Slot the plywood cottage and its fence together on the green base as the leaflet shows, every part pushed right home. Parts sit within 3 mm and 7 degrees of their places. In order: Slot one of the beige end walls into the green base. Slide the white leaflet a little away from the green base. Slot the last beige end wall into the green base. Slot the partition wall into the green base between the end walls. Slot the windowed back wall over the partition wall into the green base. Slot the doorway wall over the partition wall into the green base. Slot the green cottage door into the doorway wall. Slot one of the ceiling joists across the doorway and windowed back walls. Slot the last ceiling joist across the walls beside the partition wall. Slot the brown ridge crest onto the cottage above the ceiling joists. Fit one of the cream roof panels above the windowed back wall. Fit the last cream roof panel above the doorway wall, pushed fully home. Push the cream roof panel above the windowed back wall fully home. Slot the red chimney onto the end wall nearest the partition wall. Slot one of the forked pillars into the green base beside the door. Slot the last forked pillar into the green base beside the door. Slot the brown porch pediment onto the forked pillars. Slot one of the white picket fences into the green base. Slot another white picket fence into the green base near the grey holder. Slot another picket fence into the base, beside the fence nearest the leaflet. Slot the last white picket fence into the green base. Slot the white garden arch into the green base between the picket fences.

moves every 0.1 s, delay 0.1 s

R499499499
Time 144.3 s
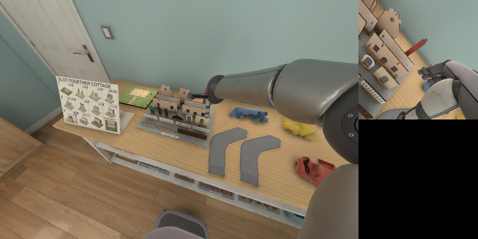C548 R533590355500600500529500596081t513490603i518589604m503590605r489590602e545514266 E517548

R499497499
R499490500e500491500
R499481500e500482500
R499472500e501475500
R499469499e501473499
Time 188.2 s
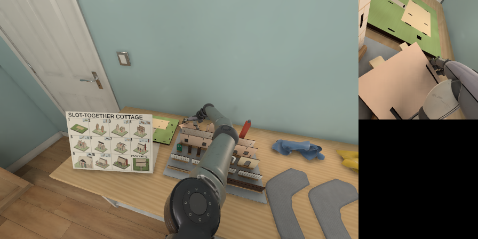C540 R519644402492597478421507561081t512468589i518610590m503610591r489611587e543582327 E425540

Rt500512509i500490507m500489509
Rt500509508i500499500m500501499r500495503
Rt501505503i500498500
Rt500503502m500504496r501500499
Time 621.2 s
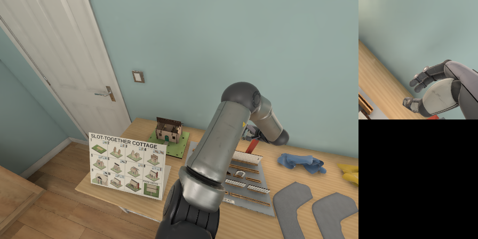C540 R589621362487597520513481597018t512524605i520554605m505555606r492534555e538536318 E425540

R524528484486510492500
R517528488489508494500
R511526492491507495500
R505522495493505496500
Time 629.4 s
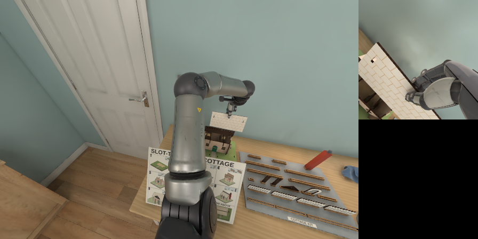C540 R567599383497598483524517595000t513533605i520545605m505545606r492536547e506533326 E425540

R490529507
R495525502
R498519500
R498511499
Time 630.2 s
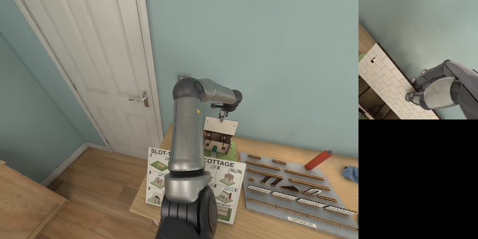C540 R562611387496598483523518596000t513533605i520545605m505545606r492536547e506537329 E425540

R501501499
R501503498
R502504498t502514495i498494498
R501505498
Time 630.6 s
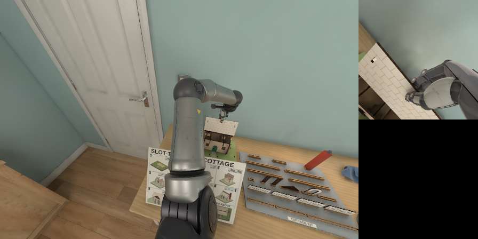C540 R563612387496598483523518596000t513533605i520545605m505545606r492536547e506537329 E425540

R501505499
R500506499
R499506499
R499506498
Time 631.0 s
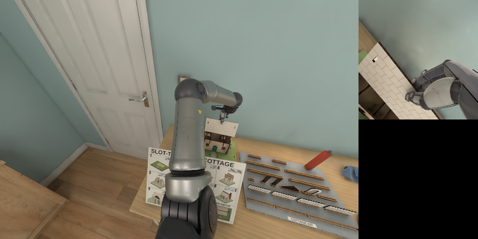C540 R563615386497598483523518596000t513533605i519546606m505544606r492536547e507538329 E425540

R499505498
R499505498
R499503500498499501500
R500502502495499502500
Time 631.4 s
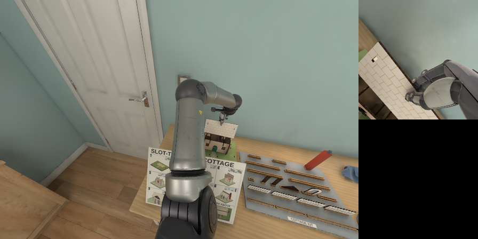C540 R563617386496598483523518596000t513533605i519546605m505544606r492536547e507539330 E425540

R501501504493500502500
R501502505493500502500
R501502505493500502500
R501502505493500502500
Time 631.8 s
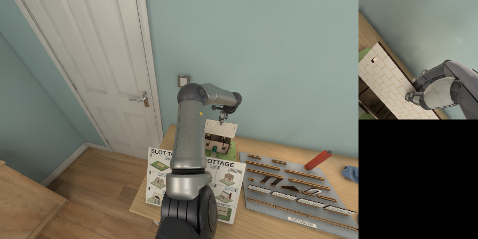C540 R564617388494597475522525594000t513533605i519546605m505544606r492536547e509542332 E425540

hold
hold
R499499499499500500500
R499499499
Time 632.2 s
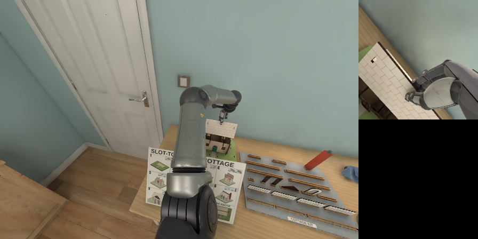C540 R564618389493595470522531593000t513533605i519546605m505544606r492536547e511546333 E425540

hold
Rt501513495i499494497
Rt500507498i500497499m500496498
Rt500501500i500500501m500499500
Rt500499500i500502500m500502500
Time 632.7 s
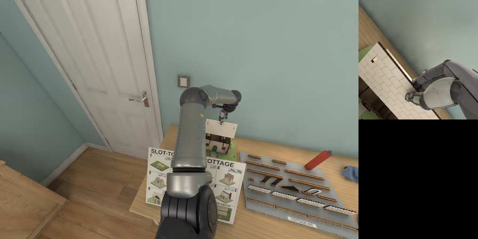C540 R564618389493595470522531593000t513533605i520546605m506545606r492536547e511546333 E425540

Rt500497500i500503500m500503500
Rt500496499i500506500m500504499
Rt500492499i500508499m500509499r500499502
Rr500498505
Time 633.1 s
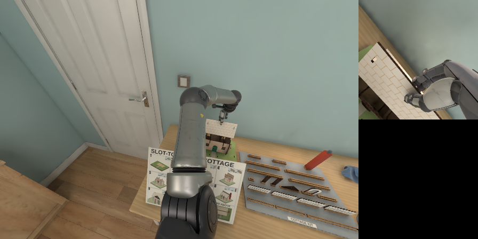C540 R564618389493595470522531593007t513530605i520550606m506548606r492536547e511546333 E425540

Rt500495500i500503500r500498506
Rm500502500r500498505
Rr500500504
Rr500500503
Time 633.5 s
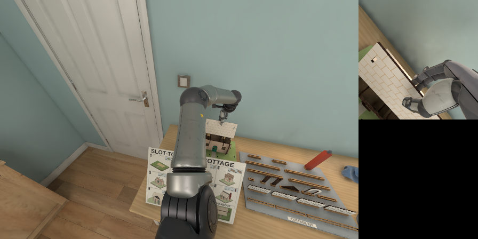C540 R564618389493595470522531593019t513524604i520555606m506555606r492533553e511546333 E425540

hold
hold
hold
R500496500
R500490502
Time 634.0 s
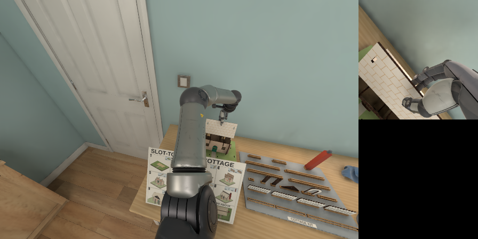C540 R564618389493595470522531593019t513523605i520554606m506555606r492534555e511546333 E425540

R501482505
R501476507
R501474509500502504500
R499475509500505509500
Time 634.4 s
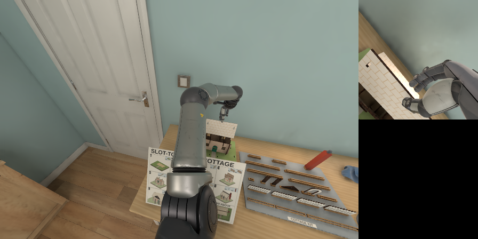C540 R564612391492595470522531593019t513523605i520554606m506555606r492534555e511546333 E425540

R496480507499507515500
R493487505499508518500
R492492503499507515500
R494496501500504509500
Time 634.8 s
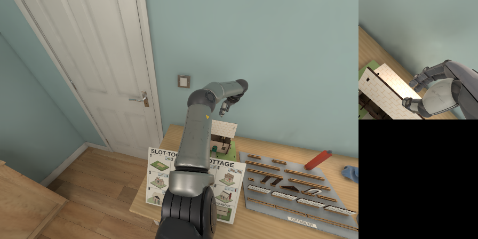C540 R563606394474592470523536590019t513523605i520554606m506555606r492534555e517548333 E425540

hold
hold
R498499499
hold
B499500500
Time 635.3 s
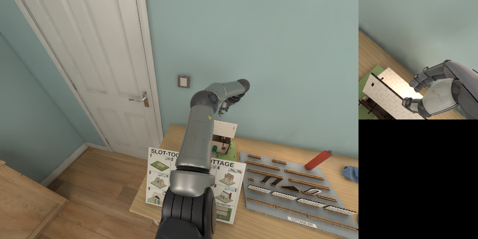C540 R562605394469590471524537590019t513523605i520554606m506555606r492534555e519549333 E425540

B494500500
B483500500
R501499498 B471500500
B460500501
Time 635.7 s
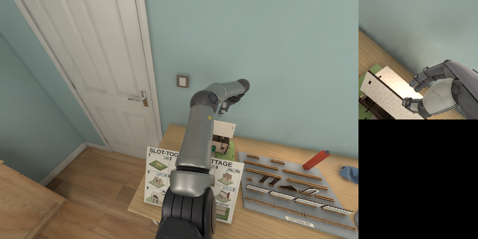C540 R562605394469591471524537590019t513523605i520554606m506555606r492534555e520549333 E426540

B451500501
B444500501
B439500501
B436500501
